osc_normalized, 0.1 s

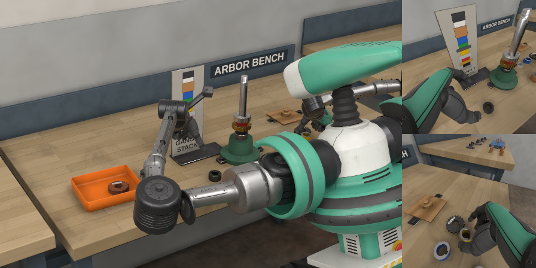R 522 -252 46, 50 0 -86, 1 -100 0, 33, tips 15 14 124, 15 79 125, 6 43 74, -10 40 66, -22 39 59. L 498 192 135, -8 -49 -87, -98 19 -1, 68, tips 15 -5 124, 24 -88 125, 6 -89 125, -10 -40 66, -22 -39 60. Base. Camera -769 1017 957, 74 -49 -47, -54 -84 2

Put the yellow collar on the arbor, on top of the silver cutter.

[0.000, -0.001, -0.043, 0.000, 0.000, 0.000, 0.46, 0.000, 0.019, 0.000, 0.000, -0.012, 0.000, 0.000, 0.000, 0.000, 0.000, 0.000, 0.000, 0.000, 0.000, 0.000, 0.000, 0.000, 0.000, 0.000, 0.000, 0.000, -0.42, 0.000, 0.000, 0.000, 0.000, 0.000, 0.000, 0.000, 0.000, 0.000, 0.000, 0.000, 0.000, 0.000, 0.000, 0.000, 0.000, 0.000, 0.000]
